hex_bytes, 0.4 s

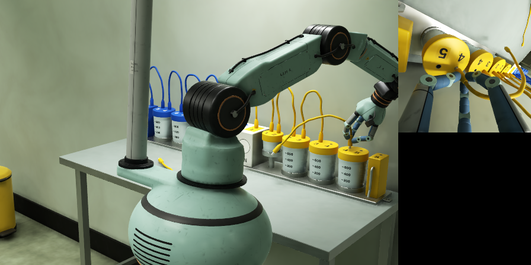R 494 495 1734, -41 84 35, -57 -54 62, 8, tips 0 -17 144, 9 4 146, -8 4 145. Base. Camera 676, 0 27 96, 100 0 0

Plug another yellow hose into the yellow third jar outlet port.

7FF7D4838800800800B468008937697697AB6E988C7AB6FB800800800
